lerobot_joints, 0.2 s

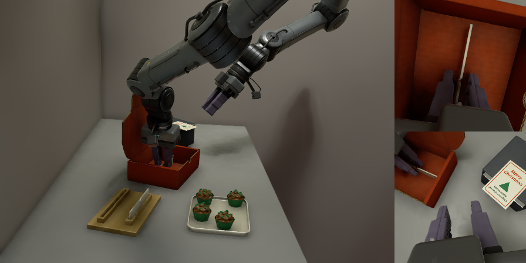R joints 9 56 -55 115 -13 -33 54, 403 -177 159, 53 37 -77, 57 -82 0, 30. L joints 40 8 -65 48 -55 -29 14, 472 13 33, 0 -26 -97, -100 0 0, 20. Torso joints 624. Base. Camera 71 1015 475, 28 -91 -30, -95 -31 6
{"right_j1.pos": 9.0, "right_j2.pos": 56.5, "right_j3.pos": -55.5, "right_j4.pos": 114.7, "right_j5.pos": -12.7, "right_j6.pos": -33.3, "right_j7.pos": 53.7, "right_grip.pos": 31, "left_j1.pos": 40.4, "left_j2.pos": 7.6, "left_j3.pos": -65.1, "left_j4.pos": 48.3, "left_j5.pos": -55.0, "left_j6.pos": -28.7, "left_j7.pos": 14.0, "left_grip.pos": 22, "t1.pos": 624.0, "forward.pos": 0.0, "left.pos": 0.0, "turn_left.pos": 0.0}

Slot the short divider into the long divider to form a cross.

{"right_j1.pos": 9.1, "right_j2.pos": 56.4, "right_j3.pos": -55.5, "right_j4.pos": 114.7, "right_j5.pos": -12.7, "right_j6.pos": -33.3, "right_j7.pos": 53.7, "right_grip.pos": 31, "left_j1.pos": 40.4, "left_j2.pos": 8.3, "left_j3.pos": -64.7, "left_j4.pos": 50.0, "left_j5.pos": -56.1, "left_j6.pos": -29.4, "left_j7.pos": 15.1, "left_grip.pos": 22, "t1.pos": 624.0, "forward.pos": 0.0, "left.pos": -0.2, "turn_left.pos": 0.0}
